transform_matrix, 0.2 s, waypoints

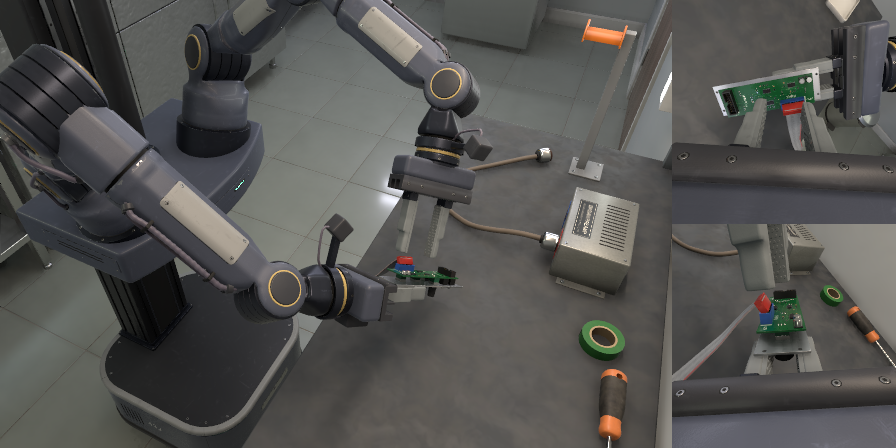R 627 -151 974, 56 71 -43, 82 -40 41, 20. L 618 -107 1018, 9 -66 -75, -77 -52 37, 35. Camera 761 -645 1576, -33 65 -69, 89 45 0
right matrix: -0.121 0.817 0.563 0.627 0.584 -0.400 0.706 -0.151 0.803 0.415 -0.429 0.974; gripper: 0.020
left matrix: 0.635 -0.767 0.090 0.618 -0.539 -0.523 -0.660 -0.107 0.554 0.370 -0.746 1.018; gripper: 0.035

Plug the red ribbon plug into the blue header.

right matrix: -0.119 0.813 0.570 0.627 0.585 -0.406 0.702 -0.151 0.802 0.417 -0.427 0.974; gripper: 0.000
left matrix: 0.803 -0.590 0.087 0.613 -0.414 -0.656 -0.632 -0.114 0.430 0.471 -0.770 1.020
